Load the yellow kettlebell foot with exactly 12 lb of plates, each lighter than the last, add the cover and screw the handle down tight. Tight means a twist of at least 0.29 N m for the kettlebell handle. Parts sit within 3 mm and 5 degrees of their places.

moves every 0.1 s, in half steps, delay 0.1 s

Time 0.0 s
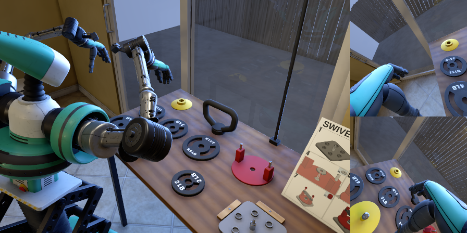C534 R478626487501600499546500589096t515488623i521606624m504606625r487607622l472604602e480609387 L412631547500600500453499412096t515512623i521394624m504394625r487393622l472396602e320607547

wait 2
Li501500500r500511501l500502501
Li502500500m501500500r500542494l502524507
Li502500500m502500500r502564467l506554496
Lr503552448l507562468
Lr502524453l504538454
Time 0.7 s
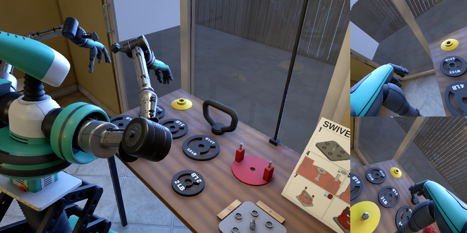C534 R478626487501600499546500589096t515488623i521606624m504606625r487607622l472604602e480609387 L412631547500600500453499412096t515512623i523394624m505394625r488449604l476436606e320607547

Li501500500l502512463
Ll500499483
Lr500500498
Lr500500498
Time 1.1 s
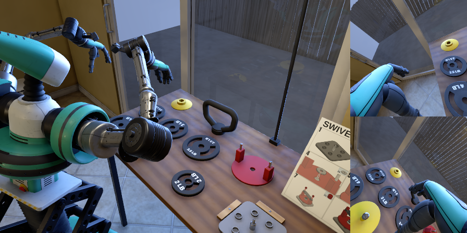C534 R478626487501600499546500589096t515488623i521606624m504606625r487607622l472604602e480609387 L412631547500600500453499412096t515512623i524395624m506394625r490460567l478461561e320607547

Ri501500500r500489501l500498501 Lr500500499
Ri502500500m501500500r500458494l502476507 Ll501500499
Rm502500500r502436467l506446496
Rm502500500r503448447l507438468
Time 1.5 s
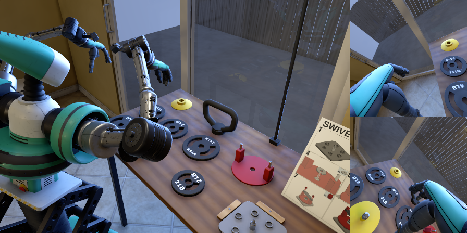C534 R478626487501600499546500589096t515488623i523605624m505606625r488564614l474578609e480609387 L412631547500600500453499412096t515512623i524395624m506394625r490460566l479461560e320607547

Ri501500500r502475456l504462454
Rr501496479l502488462
Rl500500484
Ri500498501r500501495l501500494 Li500502501
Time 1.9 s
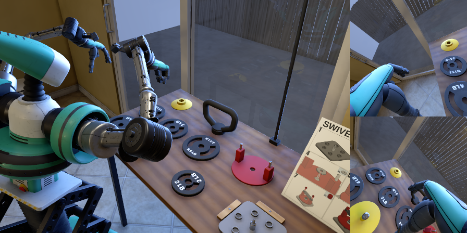C534 R478626487501600499546500589096t515488623i524605624m506606625r490539571l479539562e480609387 L412631547500600500453499412096t515512623i524395624m506394625r490460566l479461560e320607547

R500492500500496500500t500506501i500491501m500494500 L499506497500504500500t500494501i500509501m500506500
R500482500500492500500t500511501i500486501m500488500 L500516496500512500500t500489501i500515501m500512500
R496476502502482501500t500511501i500488500m500488500 L501530491500524500500t500489501m500512500
R490476508502472501500t500513500i500490499m500488500 L500542488500532500500t500487500i500510499m500512500
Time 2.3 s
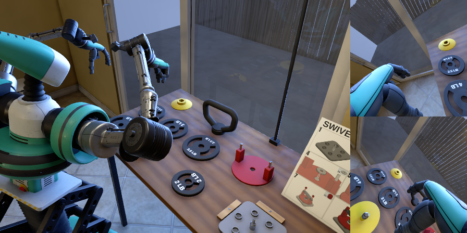C534 R477623487500600500540500591082t515498624i524592626m506596625r490540567l479539559e481609388 L412634546499600500445499416081t515502624i524409626m506404625r490460566l479461560e319609548

R485492514500466500500t500513500i500489500m500488500 L501550487500536500500t500487500i500511500m500512500
R478518522500466500500t500513500i500488500m500488500 L501552487500538500500t500487500i500512500m500512500
R470540526502466501500t500513500i500487500m500488500 L501550487500540500500t500487500i500513500m500512500
R466554529500464500500t500511500i500488500m500488500 L501550487500540500500t500489500i500512500m500512500
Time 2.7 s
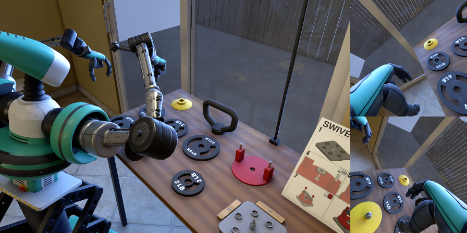C534 R473626491500600500517500599052t515513624i524578625m506582625r490540566l479539559e485612391 L412645544499600500424499435052t515487624i524422625m506419625r490460566l479461560e313617550

R465562531500462500500t500510500i500490500m500488500 L501550487500538500500t500490500i500510500m500512500e474530501
R464564532499462502500t500509500i500495500m500493500 L501552487498538499500t500491500i500505500m500507500
R464562532501462503500t500502500i500497500m500495500 L501550487498538499500t500498500i500503500m500505500
R465562531502462501500t500503500m500497500 L499554486500538500500t500497500m500503500
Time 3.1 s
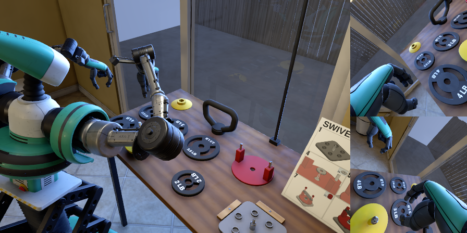C534 R466639498500600499489501599032t515523624i524569625m506570625r490540566l479539559e489614396 L413656541499600500409499458031t515477624i524431625m506430625r490460566l479461560e309624550

R465562531502462501500t500502499i500498499m500498499 L501552487501538498500i500502500
R465564531502464501500t501513497i499493498m500494498r500501498l500501499 L502552485500538500500t501488497i499506498m500506498r500499498l500500498
R467564532502464501500t500501500i500499500m500499500r500500499l500500501 L500550484500538500500t500498500i500501500m500501500r500499500l500501500
R470564531502462501500t501508499i500497500m500496499r500500498l500500499 L501550487498538499500i500498500l500500501
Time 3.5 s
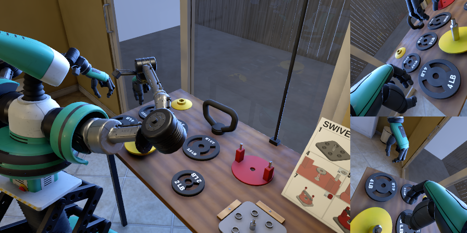C534 R459652505500600500463500593020t516530623i523564624m506566624r490540565l479539559e490611402 L413667537499600500401499485020t516470623i523436624m506435624r490460565l479461559e306631550

R471566529502462501500t499495501i501504501m500502501r500500501l500500501 L500552488498540499500r500500501l500500501
R470568526502464501500t500497501 L500552488500540500500e497522501
R473568526502464501500 L500552488500538500500
R474570524501462498500 L501552491500538500500
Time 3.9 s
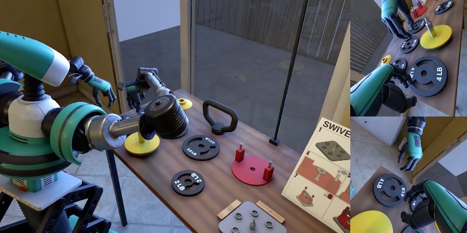C534 R453667511500600500439500579026t515526624i524568625m506567625r490540566l479539560e492607414 L413677535500600500401500513027t515474624i524432625m506433625r490459566l478461560e306636550

R478570522501462498500 L502552492500538500500
R480572518502464501500 L500552496500538500500
R485572514502464501500 L499546497500534500500
R489570510502466501500 L499536497500526500500
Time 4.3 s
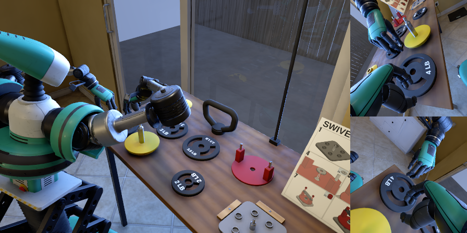C534 R448682515500600500420501560027t515526624i524568625m506567625r490540566l479539560e495609427 L413688534500600500408500539027t515474624i524432625m506433625r490459566l478461560e308642551

R494556506502472501500 L501520498500516500500
R498538503502480501500 L500508500
R500520500500488500500
R498508499500496500500
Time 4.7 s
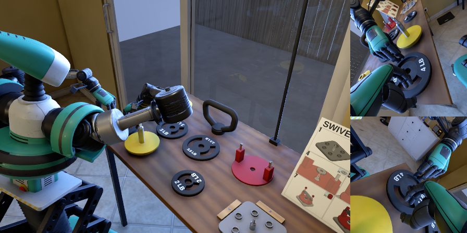C534 R448691516500600500411500546027t515526624i524568625m506567625r490540566l479539560e496613434 L413691534500600500411500546027t515474624i524432625m506433625r490459566l478461560e309644551

hold
hold
hold
R503500499502500501500 L498500499499500497500
R502504501502500504500 L498504499497500493500
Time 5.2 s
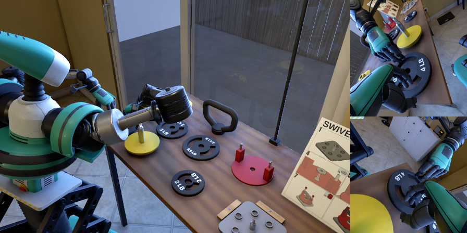C534 R448691516500600500411499546027t515526624i524568625m506567625r490540566l479539560e496613434 L413691534500600500411500546027t515474624i524432625m506433625r490459566l478461560e309644551

R502506501502500504500 L498508499497500493500
R501508503502502504500 L497510501497502493500
R501508503502502504500 L500510500
R502510501502500504500 L500512500
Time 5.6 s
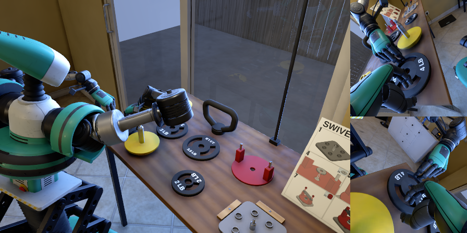C534 R448693516497600502412496547027t515526624i524568625m506567625r490540566l479539560e497615433 L413693533505600497412505546027t515474624i524432625m506433625r490459566l478461560e306646550

R500510500 L500512500
R500510500 L500510500
R500510500 L500510500
R500510500 L498510499
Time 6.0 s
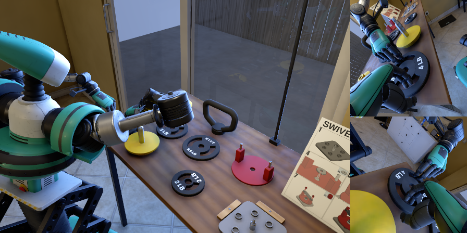C534 R448695517496600503411495546027t515526624i524568625m506567625r490540566l479539560e497617434 L413695533505600498412505546027t515474624i524432625m506433625r490459566l478461560e307647550

R498508499 L498510499
R498506499 L500508500
hold
R500506500
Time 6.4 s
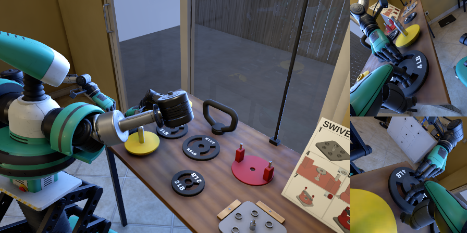C534 R448696517496600503411495546027t515526624i524568625m506567625r490540566l479539560e497617434 L413697533505600498412506546027t515474624i524432625m506433625r490459566l478461560e306648550

Rm501501500 Lm501499500
hold
Rt500501500 Lt500499500m501500500
R499506497t499505500i500496500m500496500 L500504500t500495500i500504500m500504500
L500506500
Ri500496500 Lt500494500i500504500m500502500
R500506500t500506500i500501500m500501500 Lt500494500i500499500m500499500
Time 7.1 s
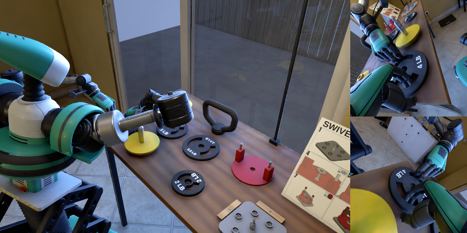C534 R448696516496600503411495546024t515527625i524566625m507565625r490540566l479539560e497617434 L413697533505600498412505546024t515473625i524435625m507434626r490459566l478461560e307648550

Rt500506500 Lt500494500i500499500
Rt500507500 Lt500493499
Rt500508499 Lt500492499
Rt500509499 Lt500492499
Rt500509499 Lt500494500
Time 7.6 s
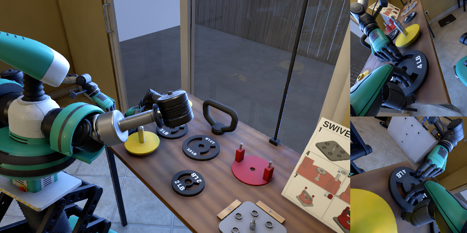C534 R448696516496600503411495546021t515531625i524567625m507567625r490540566l479539560e497617434 L413697533505600498412505546018t515466625i524433625m507433625r490459566l478461560e307648550

Rt500507499 Lt500499499i500501500m500501500
Lt501488495i499507498m499507497r500500498l501500499
Rt501513495i499494498m499494498r500500498l500500499 Lt502477490i498512497m499513495r500500497l501500497
Rt503524490i498488497m499489496r500500497l500500497 Lt503471486i498514495m499515494
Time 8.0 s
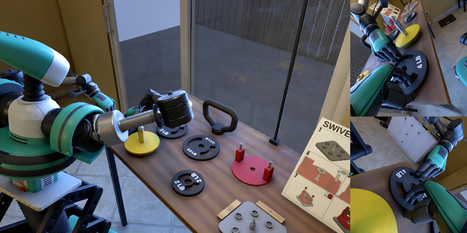C534 R448696516496600503411495546017t515535625i524567625m507567625r490540566l479539560e497617434 L413697533505600498412506546014t515464624i524435625m506435625r490460565l479461559e306648550

Rt504530485i498484495m499485494l501500497 Li498513496m499513495r500500497l501500497
Rr500500497 Lt504472487r500500497l501499497
Rt504529486r500500497l501501498
Rl501500498 Lr500500497l500500498
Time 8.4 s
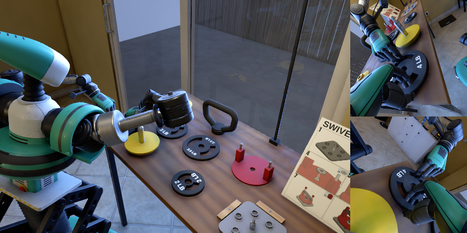C534 R448696516496600503411495546013t515538624i524565625m506565625r490540563l479539557e497617434 L413697533505600498412506547013t515463624i523436625m506435624r490460561l479460555e306648549

Rr500500497l500500498 Ll500500498
Rl500500498
R497500501 L500500500r500499497l500499498
R497494501r500501497l500501498 L500494500e501490503
R498480499500502500500 L502482501e501484503
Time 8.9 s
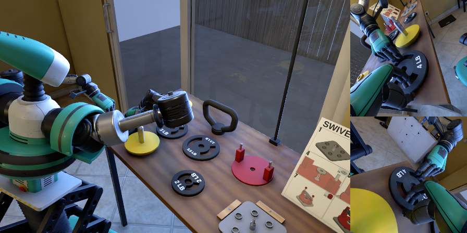C534 R448696516496600503411495546013t515537624i524565625m506565625r490540559l479540553e497617434 L413697533505600497412506547013t515463624i523436625m506435625r490459557l479460552e306647550

R498464499 L500464500500500500500
R497442501r500501499l500501498 L500442500m500514494r500499499l500499499
R496424500 L498424499
R495416501500502500500 L497416501500502500500
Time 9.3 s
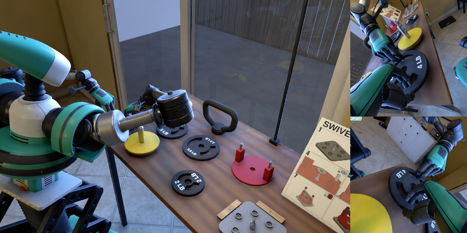C534 R448687517496600503412495547013t515537624i524565625m506565625r490542557l478541551e497614431 L413688534505600497412506547013t515463624i523436625m507435625r490458556l478459551e306644550

R492418502r499501499 L493416503t503472487r499499499
R490420506 L491420507500502500500
R489420507e488470497 L489418507e497468501
R489422507500502500500e487470499 L489420507e500468500
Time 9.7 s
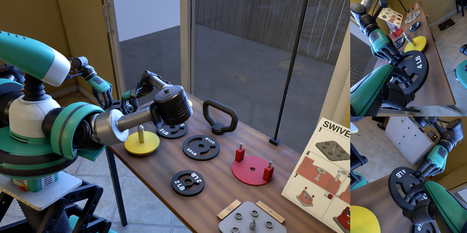C534 R446671518496600503412495548013t515537624i524565625m506565625r490542556l478542551e495609429 L411672535505600497412505548013t515463624i523436625m507435625r490458556l478458551e306638550

R488424504e488474500 L490422506500502500500e502472501
R490430506e490478501 L492430505e504476500
R491442504e490480501 L492442505e504480500
R493458503500502500500 L495456501e502488501
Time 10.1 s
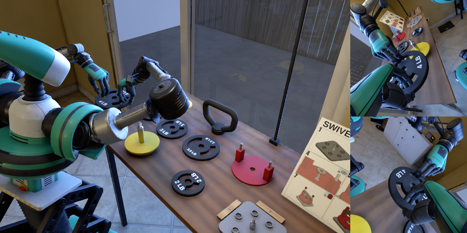C534 R444657519496600503413495549013t515537624i524565625m506565625r490542556l478542551e493604429 L410658537505600497413505549013t515463624i523436625m507435625r490458556l478458551e307633550

R495470501 L496470500e502492501
L498480499e500494500
R498488499 Le500496500
hold
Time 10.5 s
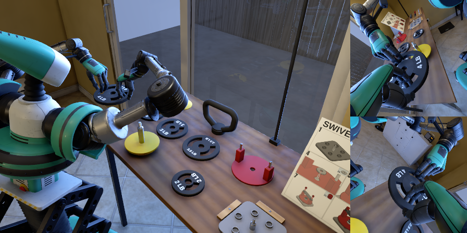C534 R444654520496600502413495549013t514537624i524565625m506565625r490542556l478542551e492603429 L409655538505600497413505549013t515463624i523436625m507435625r490458556l478458551e307632550

hold
hold
B499497499
R498494496 B495489495
B490479490
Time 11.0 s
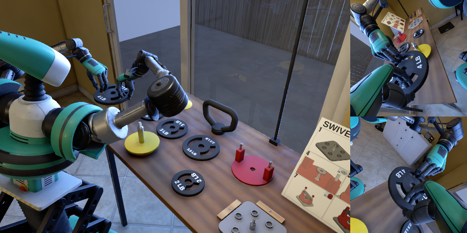C534 R444654519496600502413496549013t514537624i524565625m506565625r490542556l478542551e493603427 L410655537505600497413506549013t515464624i523436625m507435625r490458556l478458551e309632549

B486469486
B483462482
Rt504528487r500501500 B481457480
B480456479
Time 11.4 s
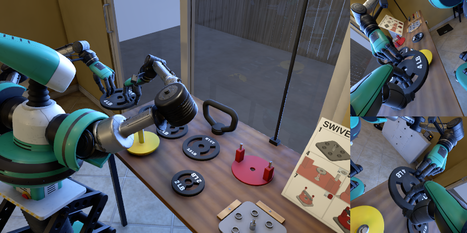C534 R457654503496600502416495553013t515537624i524565625m506565625r490542556l478542551e502603408 L424655523504600497415505553013t515463624i523436625m507435625r490458556l478458551e325632539

B480457480
B482461482
B485467485
B490476489
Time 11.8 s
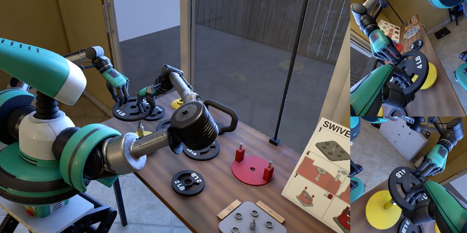C534 R472654483496600503419495558013t515537624i524565625m506565625r490543556l478542551e512603386 L440655504504600497418505558013t515463624i523436625m507435625r490458556l478458551e341632527

R496494505500500500500 B494487494
hold
hold
R493492501
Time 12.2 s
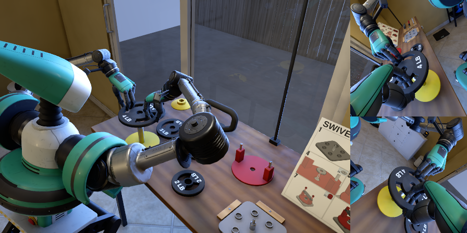C534 R476654477496600503420495559013t514537624i524565625m506565625r490543556l478542551e513603382 L444655499504600497419505559013t515463624i523436625m507435625r490458556l478458551e344632524

hold
hold
hold
hold
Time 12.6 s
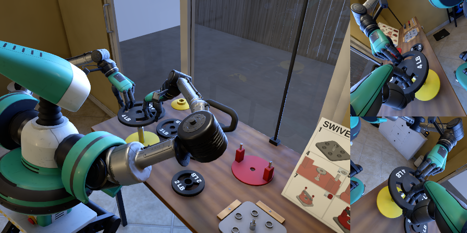C534 R476654477496600503420495559013t514537624i524565625m506565625r490543556l478542551e513603382 L444655499504600497419505559013t515464624i523436625m507435625r490458556l478458551e344632524

hold
R497496497 L497498497
R498502495 L497502497
R498512495 L498510495
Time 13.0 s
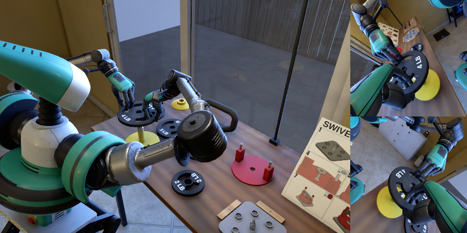C534 R476655477496600503419495559013t515537624i524565625m506565625r490543556l478542551e513603382 L444656499504600497419505559013t515463624i523436625m507435625r490458556l478458551e344633524

R497518497 L497516497
R497520497 L497522497
R497520497 L499522497t503473488i499513495r500499500
R497522497 L499524497
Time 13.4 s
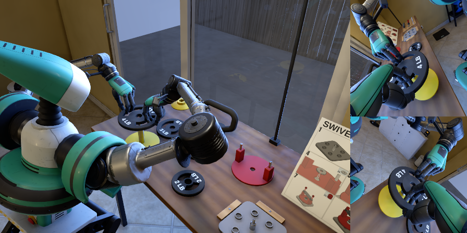C534 R476660477496600503419495559013t514537624i524565625m506565625r490543556l478542551e514605382 L444661499504600497419505559013t515463624i523436625m507435625r490458556l478458551e343635524

R497526497 L499526497
R499530497 L497528497
R499530497 L497530497
R499532497 L498534499
